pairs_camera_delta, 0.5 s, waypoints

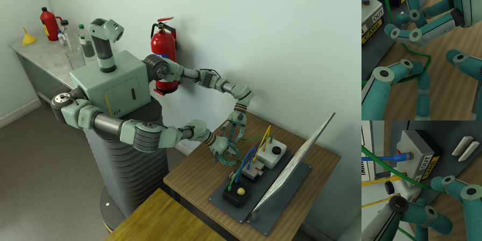R 257 171 1270, 80 55 26, -38 12 92, 33, tips 0 28 103, 20 11 147, -20 11 147. L 239 101 1341, -30 95 -5, -84 -29 -45, 25, tips 0 45 147, 8 -2 145, -8 -2 145. Base. Camera 1890, -4 -72 -69

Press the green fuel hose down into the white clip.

R: position x=+7 y=+5 z=+4 grip=+1 thumb thumb_x=+0 thumb_y=+0 thumb_z=+0 index index_x=+0 index_y=+0 index_z=+0 middle middle_x=+0 middle_y=+0 middle_z=+0 | L: position x=+0 y=+0 z=+0 grip=-15 thumb thumb_x=+0 thumb_y=+0 thumb_z=+0 index index_x=-7 index_y=+1 index_z=-3 middle middle_x=+7 middle_y=+1 middle_z=-3 | base forward=+0 left=+0 turn_left=+0.0
